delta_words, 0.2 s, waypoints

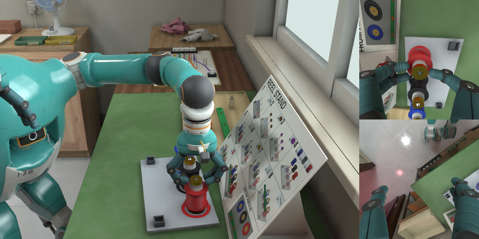R -353 348 617, 0 100 0, 54 0 84, 126, tips 0 -75 146, 12 74 147, -12 74 147. L 32 540 718, 0 100 0, -99 0 -13, 35, tips 0 27 130, 12 -26 131, -12 -25 131. Base. Camera 628, -1 46 89, 100 2 0

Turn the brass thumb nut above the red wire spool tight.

R down 1 L down 1 ccw 26 open 1t500500500i500500500m500500500 B500500500
